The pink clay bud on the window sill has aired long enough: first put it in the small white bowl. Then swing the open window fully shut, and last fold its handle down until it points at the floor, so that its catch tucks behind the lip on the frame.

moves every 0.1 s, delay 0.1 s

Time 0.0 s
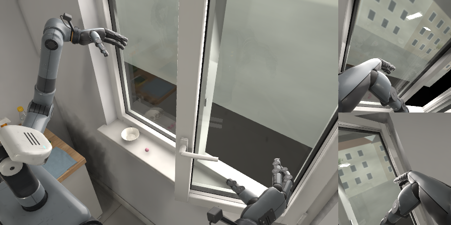C542 R550632340501534594592463513096t517487622i529606624m506607625r482607621e514717285 L447623479580541456453496412096t517513622i529394624m506393625r482393621e363686456

hold
R500501500 L500501500
R500505500e500505500 L500505500e500505500
R500511500e500511500 L500511500e500511500
R500516500e501516500 L500516500e500517500
R500520500e500520500 L500520500e500521500
R500524500e498524500 L500525500e499524500
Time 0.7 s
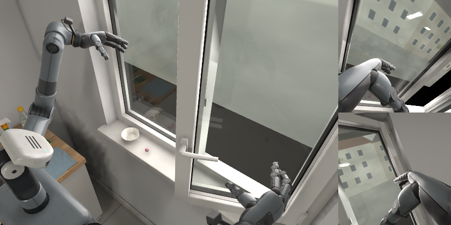C542 R550636340501534594592463513096t517487622i529606624m506607625r482607621e514721285 L447627479580541456453496412096t517513622i529394624m506393625r482393621e363690456

R500526500e497526501 L500526500e498525499
R500523500e499523501 L499522500e499522500
R500520500e500520500 L499520500e500520500
R500519500e501519500 L500519500e500519500
R500520500e500520500 L500520500e500520500
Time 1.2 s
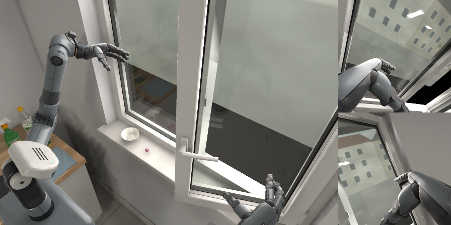C542 R550649340501534594592463513096t517487622i529606624m506607625r482607621e514734285 L446640479580541456453496412096t517513622i529394624m506393625r482393621e362703456

R500519500e500519500 L500519500e501519500
R500518499e500518500 L500518500e500519500
R499518499e500519500 L500519500e500519500
R499519500e500519500 L500519500e500519500
R500518500e501519499 L500518500e500518500
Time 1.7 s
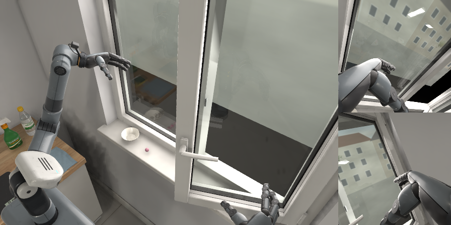C542 R550660339501534594592463513096t517487622i529606624m506607625r482607621e514744285 L447651480580541456453496412096t517513622i529394624m506393625r482393621e362713456

R500521500e500521500 L500520500e500521500
R500520500e500520500 L500520500e500521500
R500519500e500520500 L500520500e500520500
R500519500e500519500 L499519500e500519500
R500520500e500520500 L499520500e500520500
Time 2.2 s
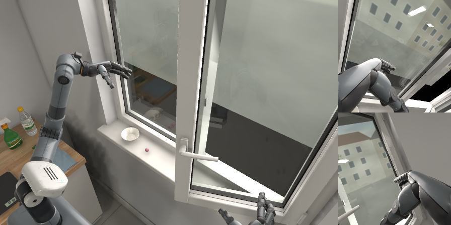C542 R550670340501534594592463513096t517487622i529606623m506607625r482607621e514755285 L447662480580541456453496412096t517513622i529394624m506393625r482393621e362724456

R500520500e500520500 L500519500e500520500
R500519500e500519500 L500519500e500519500
R500519500e500519500 L500519500e500519500
R500517500e501517499 L500517500e501518500
R500513500e503514499 L500513500e502514501
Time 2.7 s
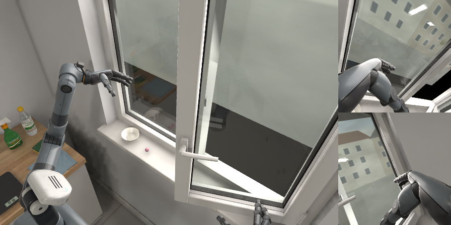C542 R550681340501534594592463513096t517487622i529606623m506607625r482607621e514765285 L446672480580541456453496412096t517513622i529394624m506393625r482393621e362734456

R500508500e503508499 L500508499e501509500
hold
R499500499
hold
hold
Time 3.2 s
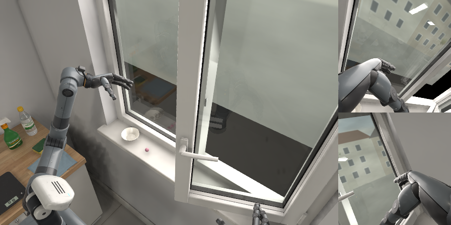C542 R550685340501534594592463513096t517487622i529606623m506607625r482607621e515769285 L447676479580541456453496412096t517513622i529394624m506393625r482393621e363738456

hold
L499504499503500499500t500497501i500503501m500504500r500504500
L498508497507501499500t500491502i499509501m500509500r501510500
L496514495512502498500t500489501i499511501m500512500r501512500
L495520493517503497500t500489501i499512500m500512500r501512500
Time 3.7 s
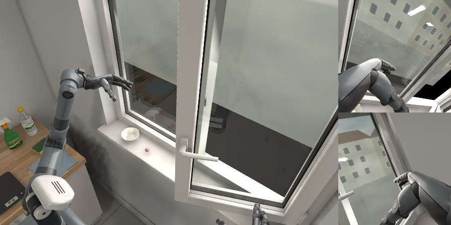C542 R550685340501534594592464513096t517487622i529606623m506607625r482607621e515769285 L446677479580542457453499412096t517511622i529396624m506395625r482396621e362740455

L494526492522504496500t500489500i499511500m500512500r501512500
L494529491526505497500t500489500i499512500m500512500r501512500
L494531490526506498500t500489500i499512500m500512500r501512500
L494531490526507498500t500490500i500504500m500505500r500505500
L495531491526507499500t500497500i500504500m500505500r500505500
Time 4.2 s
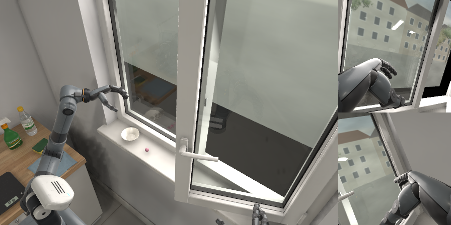C542 R550685340501534594592463513096t517487622i529606623m506607625r482607621e515769285 L443692475580554472448538424058t517491624i527418625m506417625r484417621e355758451

L497532492526508500500t500498500m500503500
L498532492526508502500t500502500i500501500m500501500r500502500
L498532493526509503500t500492499i500504499m500502499
L499532493526509503500t500499500i500501500m500501500
L500532494525510504500t500495500i500503500m500502500
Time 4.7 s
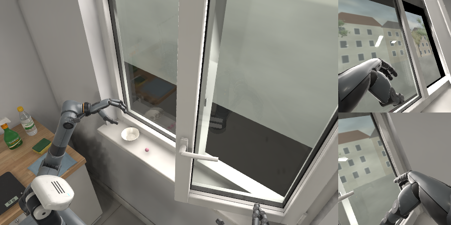C542 R550685340501534594592463513096t517487622i529606623m506607625r482607621e515769285 L441709471576564491439567459048t517486624i526422625m506421624r485422621e350773443

L501533494525510505500t500501500i500499500m500500501
L502532495525510506500
L504533496525511507500
L505532497524511508500
L506533498523511509500
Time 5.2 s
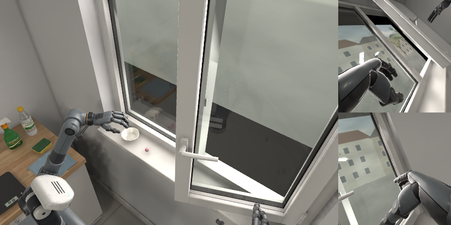C542 R550685339501534594592463513096t517487622i529606623m506607625r482607621e515769285 L442727469570571510428570504046t517484624i526422624m506422625r485422621e347780437

L508532499523511510500
L510532501523511511500
L511531502522511512500
L513530502522512513500
L515529503521512513500
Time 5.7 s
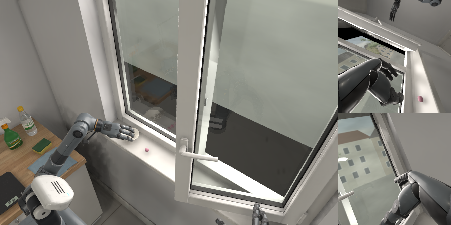C542 R550685339501534594592463513096t517487622i529606624m506607625r482607621e515769285 L446745470559576528422544545046t517484624i526422624m506422625r485422621e345779437

L515526505519510513500
L515523505516509512500
L516522506511506508500
L516520507505503504500
L513515506
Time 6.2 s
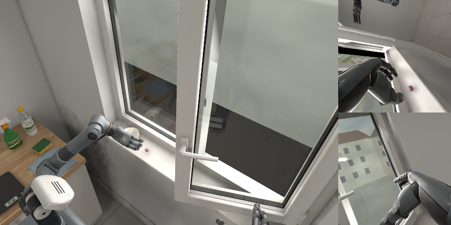C542 R550685339501534594592463513096t517487622i529606623m506607625r482607621e515769285 L454759473548576543426509567046t517484624i526422624m506422625r485422621e348773442

L508509504
L504504501500500500500
hold
L500500500
hold
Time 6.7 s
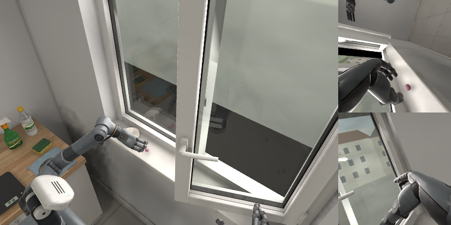C542 R550685339501534594592463513096t517487622i529606623m506607625r482607621e515769285 L459763475548577543427507568046t517484624i526422624m506422625r485422621e351773443

Lt500497500i500502500m500504499r500503500
L503503502t500495500i500504500m500505499r500505500
L507508504i500504500m500504500
L512513506t500492499i500504500m500502500
L516516508t500499500i500501500
L516518508t500494499i500503500m500502499
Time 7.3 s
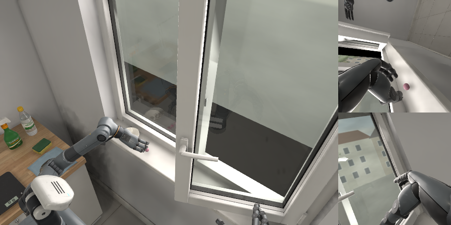C542 R550685339501534594592463513096t517487622i529606623m506607625r482607621e515769285 L461767477548577543427507568036t517479623i526426624m506427625r485426621e353774443

L514518507501500500500t500503500i500500501m500500501
L511517505m500499500
L507514503i500499500m500499500
L504510502
L501507501
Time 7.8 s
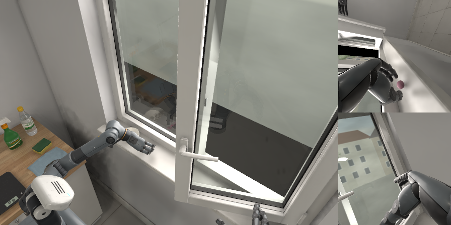C542 R550685339501534594592463513096t517487622i529606623m506607625r482607621e515769285 L468776480547577543427507568036t517479623i526427625m506427624r485426621e358776443

hold
hold
L500499500
hold
Lt500498500i500503500m500502500r500503500
Lt500496500i500505500m500504500r500505500
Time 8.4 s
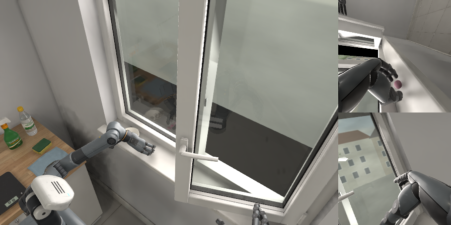C542 R550685339501534594592463513096t517487622i529606623m506607625r482607621e515769285 L469778480548576544427507568036t517480623i526427625m506427624r485427621e358777442

L500500500m500504500r500505500
Lt500496500i500505500m500504500r500505500
Li500505500m500504500r500505500
Lt500497500i500505500m500504500r500505500
Lt500497500i500505500m500504500r500505500
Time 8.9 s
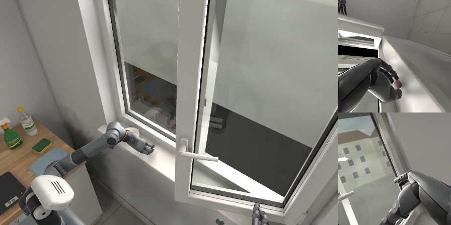C542 R550685339501534594592463513096t517487622i529606623m506607625r482607621e515769285 L469778480548576544427507568024t517475623i525435625m506433624r486435621e358777442

Lt500497500i500505500m500504500r500505500
Lt500500501i500501500m500504500r500505500
Lt500502500m500505500r500505500
Lm500505500r500505500
Lm500505500r500506500
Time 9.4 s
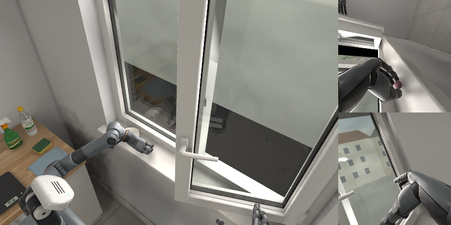C542 R550685339501534594592463513096t517487622i529606623m506607625r482607621e515769285 L469778480548576544427507568020t517475624i525437625m506440624r486442621e358777442

Lm500505500r501506500
Lm500505500
Lm500505500
Lt500496500i500503500m500500499r500499500
Lt501490499i500506499m500500499
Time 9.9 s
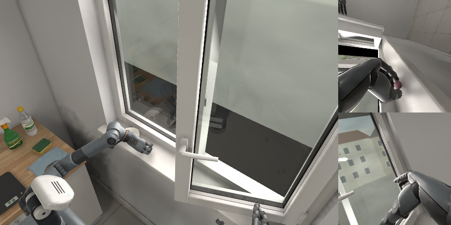C542 R550685339501534594592463513096t517487622i529606623m506607625r482607621e515769285 L469778480548576544427507568017t517475623i525438625m506447625r487449621e358777442

Lt500497500i500503500m500502500r500500499
Lt501495499i500504498m500502500r500501500
Lt501491498i499507497m500503499
Lt502486497i499508497
Lm500502499
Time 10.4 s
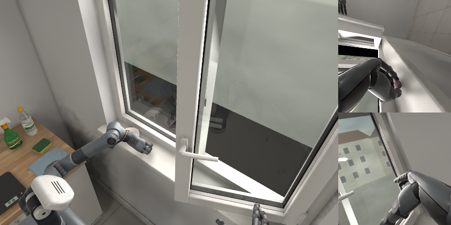C542 R550685339501534594592463513096t517487622i529606623m506607625r482607621e515769285 L469778480548576544427507568013t517473623i525439625m506448624r487448621e358777442

Lt502487497i499510498m500503500r500501500
Li499511497m500503499
hold
L500499500t502492498i499509497m500501499
L500496500
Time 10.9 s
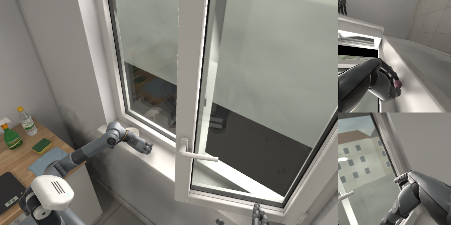C542 R550685339501534594592463513096t517487622i529606623m506607625r482607621e515769285 L469778480548576544427507568011t516471623i525438625m506450624r487449621e358777442

L499491500
L497482501499500500500
L493475504498498501500e504492505
L486471511496495503500
L478471518494493504500
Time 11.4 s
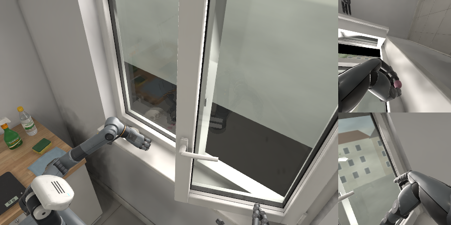C542 R550685339501534594592463513096t517487622i529606623m506607625r482607621e515769285 L467770481547577543426507567011t517472623i525438625m506450623r487449621e359774444

L471477525493491505500
L467485529492491505500m500500501
L466493531493491505500
L467498531494491505500
L474504527495492504500
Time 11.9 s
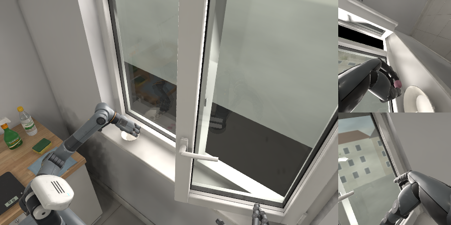C542 R550685340501534594592463513096t517487622i529606623m506607625r482607621e514769285 L450760496532586538415508553011t517472623i525438625m506450624r487449621e355766448

L482508522496494503500
L490510514498497502500
L496508507
R500500500 L500505502
hold
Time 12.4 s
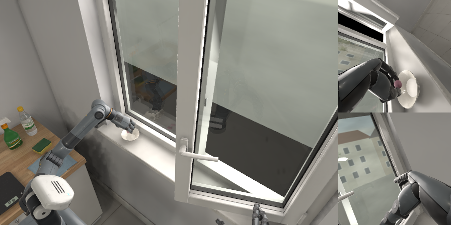C542 R550685340501534594592463513096t517487622i529606623m506607625r482607621e514769285 L442764504527589536412508546011t517472623i525438625m506450624r487450621e353764448

L500500500
hold
L500501500
L500504501
L501509502500499501500
L501515503
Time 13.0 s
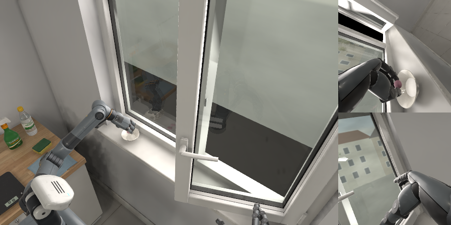C542 R550685340501534594592463513096t517487622i529606623m506607625r482607621e514769285 L442766504526589536412507546011t517472623i525438625m506450624r487450621e353765448

L501519503
L501519502
L501516501
L500512501500499500500
L500507500
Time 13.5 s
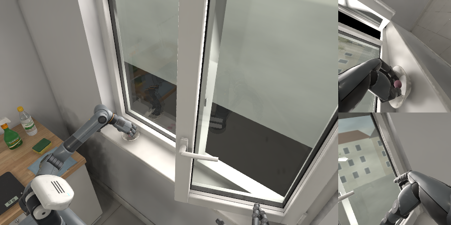C542 R550685340501534594592463513096t517487622i529606623m506607625r482607621e514769285 L443775505525590536411507545011t517472623i525438625m506450624r487450621e353768446

L500503500
hold
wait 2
Lt501495499i500504499
Lt501500500i500501500
Lt500501500i500499500m500499500r500499500
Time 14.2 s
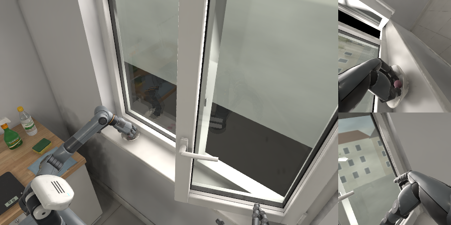C542 R550685340501534594592463513096t517487622i529606623m506607625r482607621e514769285 L443776505525590536411507545011t516472623i525438625m506450624r487450621e352769446

Lt500502500i500499500m500498500r500498500
Lt500502500i500498500m500497500r500497500
Lt500503500i500497500m500496500r500496500
Lt500504500i500496499m500490500r499492500
Lt500501500i500498499m500488500r499490500
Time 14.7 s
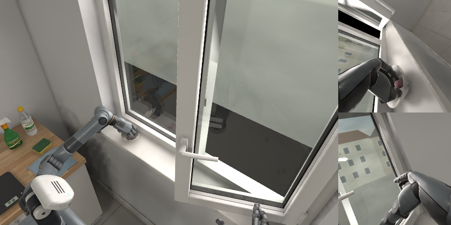C542 R550685340501534594592463513096t517487622i529606623m506607625r482607621e514769285 L443776505525590536411507545017t517475624i525435626m506447624r487447621e352769446

Lt500498500m500490501
Lt500496500m500494500r499493500
L500497499
L499492499m500499500
L497482497
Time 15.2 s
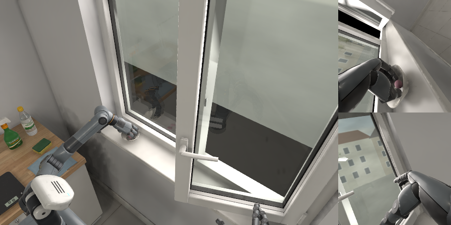C542 R550685340501534594592463513096t517487622i529606623m506607625r482607621e514769285 L443776505525590536411507545024t517474624i525433625m506434624r486435621e352769446

L494472494
L489465489501500499500
L481462482504500498500
L475464475507500497500
L470469471508499496500
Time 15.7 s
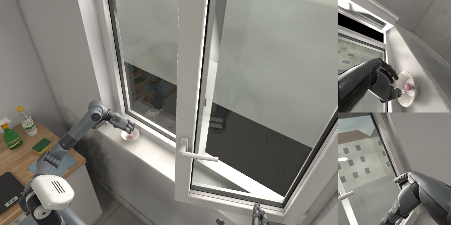C542 R551685340501534594592464513096t517487622i529606623m506607625r482607621e514769285 L438761501527588539411507545023t517473624i525433625m506434625r486434621e348765446

L469476469508499496500
L471483471507500496500
L476489477505500497500
L484494485503500498500
L492498492
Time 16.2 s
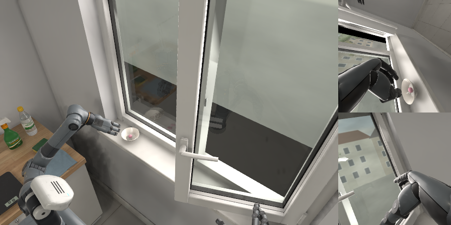C542 R550685339500534594592463513096t517487622i529606623m506607625r482607621e514769285 L423748486532579552411507545023t517473624i525433625m506434625r486434621e333768437

L497500498
hold
hold
L500500500
R498500501499500498500
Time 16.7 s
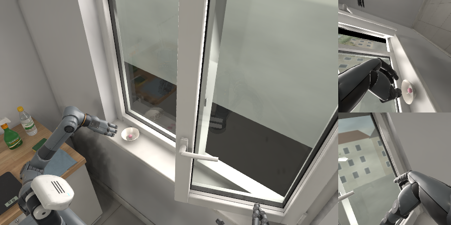C542 R550685340501534594592463513096t517487622i529606623m506607625r482607621e514769285 L421748484533579552411507545023t517473624i525433625m506434625r486434621e332769436

R496500503498499495500
R491499508497497490500
R486499513495496483500
R482499516493495478500
R480499517491494477500
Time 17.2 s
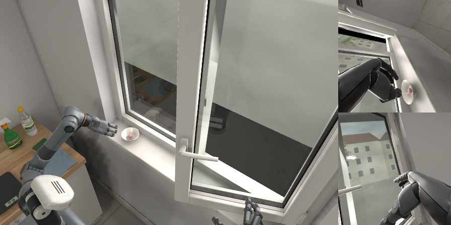C542 R546685344504540592583447519096t517487622i529606623m506607625r482607621e514770286 L421748484533579552411507545023t517473624i525433625m506434625r486434621e332769436

R480498517491492477500
R480498518491491477500
R480499518490491477500
R480499518490491478500
R480499518490491478500
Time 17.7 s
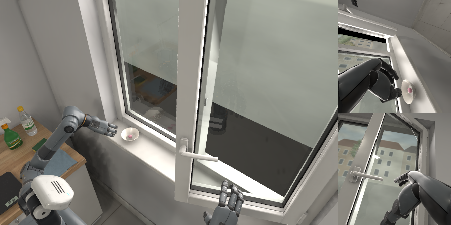C542 R535685353511552585549423541096t517487622i529606623m506607625r482607621e516769287 L421748484533579552411507545023t517473624i525433625m506434625r486434621e332769436

R481499517490490479500
R482499515491491482500
R484498513492492486500
R487499512495495491500
R489500510
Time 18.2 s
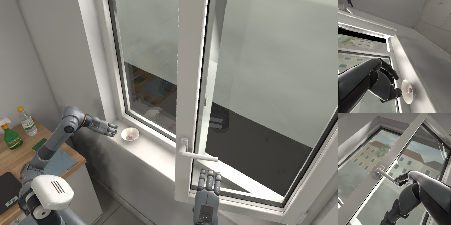C542 R527684360517561578517421558096t517487622i529606623m506607625r482607621e519763288 L421748484533579552411507545023t517473624i525433625m506434625r486434621e332769436

R492500506500499499500
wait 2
R500500500
hold
Rt505503501i500503499
R500500500t534523502i501509496m500508499r500503499
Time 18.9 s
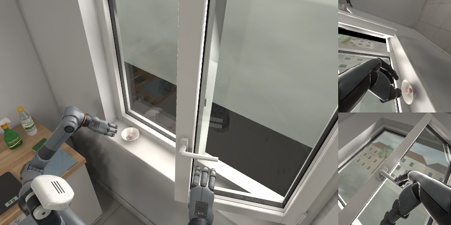C542 R523684363517561577513421560096t517487622i529606623m506607625r482607621e519761288 L421748484533579552411507545023t517473624i525433625m506434625r486434621e332769436

Rt557553490i503524486m500520496r499512495
Rt553580469i504531477m500537484r498524488
Rt516588454i503528476m500535480r497527484
Rt487566462i502515485m500519487r497524482
Rm500510490
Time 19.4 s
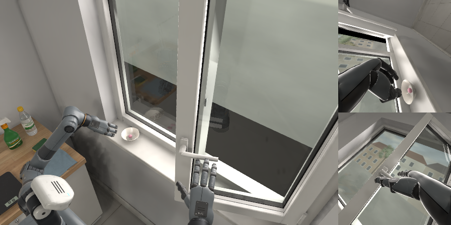C542 R523684363517561577513421560056t583566595i532636605m506643611r480630610e519761288 L421748484533579552411507545023t517473624i525433625m506434625r486434621e332769436

Rt488512494r499507493
Rt491506498
R501500503
R502500507
R503501513t500500499
